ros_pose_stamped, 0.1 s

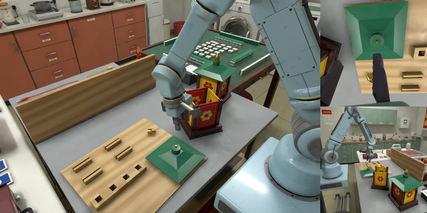R 397 142 177, -20 -4 -98, -21 98 0, 48. Base. Camera 31 543 665, 60 -53 -60, -67 -74 -2
pose: {position: {x: 0.3967, y: 0.1421, z: 0.1773}, orientation: {x: 0.105, y: -0.989, z: 0.010, w: 0.103}}
gripper: {position: 0.0480}
base: {forward: 0.0000, left: 0.0000, turn_left: 0.000}

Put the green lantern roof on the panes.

pose: {position: {x: 0.3926, y: 0.1627, z: 0.1384}, orientation: {x: 0.148, y: -0.986, z: 0.011, w: 0.080}}
base: {forward: 0.0000, left: -0.0001, turn_left: 0.000}
